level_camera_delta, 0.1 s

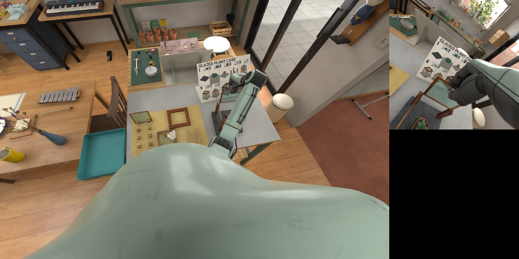R 233 658 617, -1 100 9, -10 -9 99, 0, tips 19 47 148, 31 63 150, 7 64 149, -13 51 67. Camera 934, 0 89 46, 100 0 0

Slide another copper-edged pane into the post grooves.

R500507500500500500500t502518493i498491496m500491495r500500500
